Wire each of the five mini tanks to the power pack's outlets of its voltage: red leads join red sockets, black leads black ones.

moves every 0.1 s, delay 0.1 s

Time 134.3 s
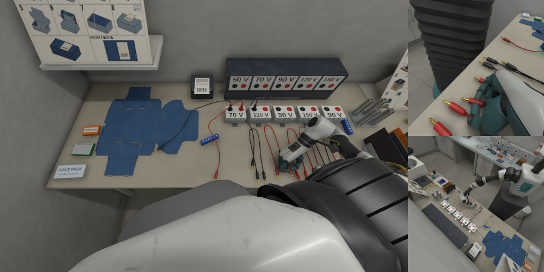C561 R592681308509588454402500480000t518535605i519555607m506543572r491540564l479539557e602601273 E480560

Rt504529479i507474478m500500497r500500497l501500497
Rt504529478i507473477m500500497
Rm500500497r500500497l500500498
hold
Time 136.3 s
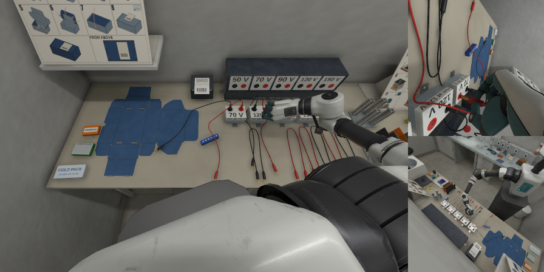C561 R569645368471556577409508460000t518538606i519557608m507545563r490543556l478542551e614583271 E480560

R516504540516525512500
R510506523509517509500
R504503510
Rt505527477i507471475r499501500
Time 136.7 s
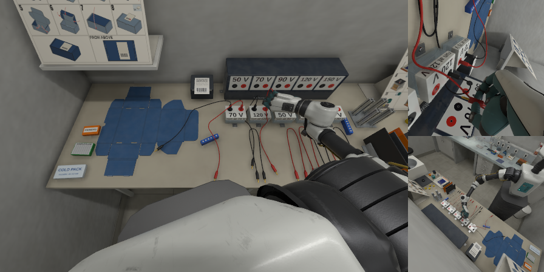C561 R575645382488538592401500487000t518538606i519557608m507545563r490543556l478542551e606598268 E480560

Rt504524482i506474480m500500499r499501499l500501499
Rt503521485i505477483m500501498r500501498l500501498
Rt502517489i504481488m500501498r500501498
R499501501t502515491i503483490m500500499r500501499
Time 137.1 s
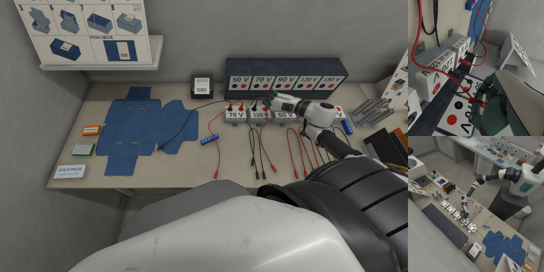C561 R575645382489537592401500488000t518537606i519556608m507546561r490543554l478543550e605599268 E480560

R500513504501500504500m500500501r500500501l500500501
R500526506502500507500
R499532506502501507500
R497527504501500504500
